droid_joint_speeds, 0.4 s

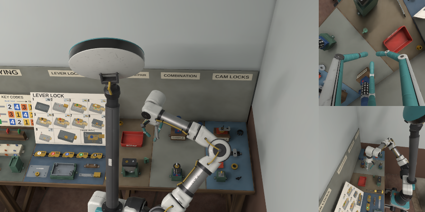R joints 144 36 -88 111 122 -95 49, 578 -60 130, 2 9 -100, 87 49 6, 29, tips 0 -21 199, 18 11 199, -18 11 199. Torso joints 107. Base. Camera -536 -409 1668, 64 18 -74, 23 -97 -3

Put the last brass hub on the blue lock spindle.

[-0.32, -0.37, 0.11, -0.33, -0.33, 0.18, -1.29, 0.83, 0.000, 0.000, 0.000, 0.000, 0.000, 0.000, 0.000, 0.000, 0.000, 0.002, 0.000, 0.000, 0.000]
